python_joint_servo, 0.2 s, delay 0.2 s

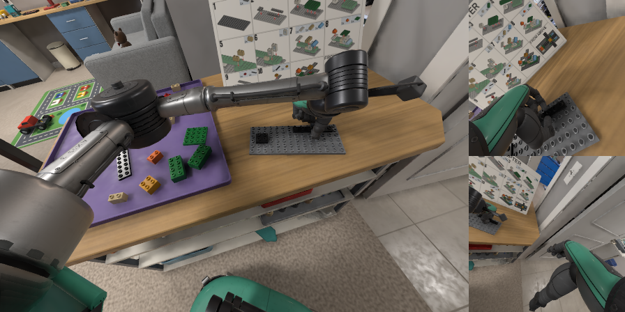R joints 93 86 -16 130 -80 106 -136, 390 -303 278, 0 0 -100, 100 -1 0, 96, tips 15 -12 123, 21 106 124, 4 106 125, -13 107 122, -28 104 102. L joints 99 21 -82 100 43 -96 89, 589 -6 9, 1 0 -100, -97 -25 -1, 4, tips 17 -33 107, 18 -59 108, 7 -45 62, -10 -43 55, -22 -42 51. Torso joints 88. Base. Camera 233 32 347, 53 30 -79, 34 -93 -13
right.servo_j([1.615, 1.503, -0.283, 2.277, -1.402, 1.857, -2.372])
right.gripper.move(0.096)
right.move_thumb(0.015, -0.012, 0.123)
right.move_index(0.021, 0.106, 0.124)
right.move_middle(0.004, 0.106, 0.125)
right.move_ring(-0.013, 0.107, 0.122)
right.move_little(-0.028, 0.104, 0.102)
left.servo_j([1.734, 0.363, -1.438, 1.752, 0.743, -1.671, 1.557])
left.gripper.move(0.004)
left.move_thumb(0.017, -0.033, 0.107)
left.move_index(0.018, -0.059, 0.108)
left.move_middle(0.007, -0.045, 0.062)
left.move_ring(-0.010, -0.043, 0.055)
left.move_little(-0.022, -0.042, 0.051)
torso.move(0.088)
base.move(0.000, 0.000, 0.000)

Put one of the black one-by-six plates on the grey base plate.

right.servo_j([1.616, 1.499, -0.283, 2.276, -1.403, 1.860, -2.371])
left.servo_j([1.734, 0.367, -1.436, 1.753, 0.743, -1.671, 1.552])
left.gripper.move(0.001)
left.move_thumb(0.017, -0.032, 0.107)
left.move_index(0.018, -0.058, 0.108)
left.move_ring(-0.011, -0.043, 0.056)
left.move_little(-0.021, -0.042, 0.051)
